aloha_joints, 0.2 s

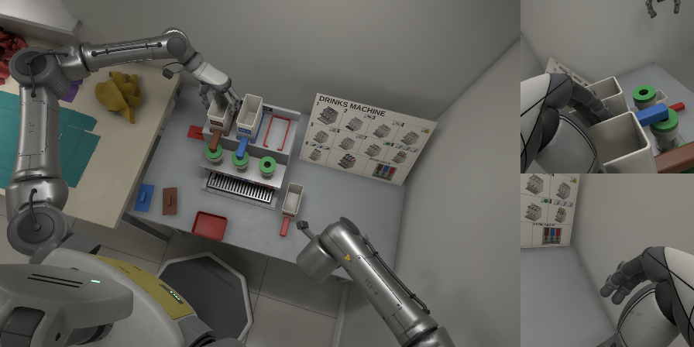R joints 105 85 -109 134 -120 76 -69, 474 -331 341, 0 0 -100, 82 -57 0, 66, tips 12 9 134, 26 92 136, 7 92 135, -11 43 71. L joints 77 65 -75 90 136 -56 -39, 641 198 342, -25 -22 -94, -34 93 -13, 70, tips 12 -8 134, 25 -94 136, 7 -95 135, -11 -44 69. Torso joints 784. Base. Camera 259 -214 1271, 27 18 -94, 55 -83 0
[1.343, 1.131, -1.305, 1.576, 2.367, -0.977, -0.681, 0.67, 0.012, -0.008, 0.134, 0.025, -0.094, 0.136, 0.007, -0.095, 0.135, -0.011, -0.044, 0.069, 1.825, 1.484, -1.907, 2.343, -2.100, 1.332, -1.204, 0.64, 0.012, 0.009, 0.134, 0.026, 0.092, 0.136, 0.007, 0.092, 0.135, -0.011, 0.043, 0.071, 0.784, 0.000, 0.000, 0.000]

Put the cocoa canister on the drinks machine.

[1.384, 1.155, -1.293, 1.594, 2.379, -1.005, -0.644, 0.66, 0.012, -0.008, 0.134, 0.025, -0.093, 0.136, 0.007, -0.093, 0.135, -0.011, -0.044, 0.071, 1.827, 1.485, -1.906, 2.345, -2.098, 1.335, -1.204, 0.64, 0.012, 0.009, 0.134, 0.026, 0.091, 0.136, 0.007, 0.092, 0.135, -0.011, 0.043, 0.071, 0.783, 0.000, 0.000, 0.000]
